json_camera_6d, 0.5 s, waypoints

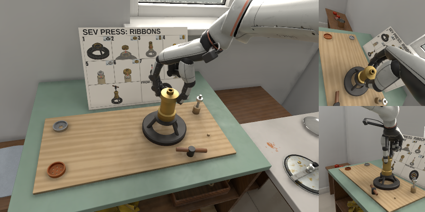R 32 -39 641, -11 76 64, -82 -43 37, 50, tips 21 29 176, 34 100 178, 9 101 178, -14 58 83, -30 58 75. Camera 559, 10 -75 -65
{"arm": {"position": [0.032, -0.039, 0.641], "rotation": [-0.559, 0.483, -0.674, -0.822, -0.429, 0.375], "gripper": 0.050, "thumb": [0.021, 0.029, 0.176], "index": [0.034, 0.100, 0.178], "middle": [0.009, 0.101, 0.178], "ring": [-0.014, 0.058, 0.083], "little": [-0.030, 0.058, 0.075]}}

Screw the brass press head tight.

{"arm": {"position": [0.033, -0.038, 0.642], "rotation": [-0.899, 0.211, -0.383, -0.426, -0.620, 0.659], "gripper": 0.036, "thumb": [0.022, 0.048, 0.173], "index": [0.032, 0.087, 0.175], "middle": [0.009, 0.092, 0.175], "ring": [-0.015, 0.061, 0.079], "little": [-0.031, 0.059, 0.072]}}
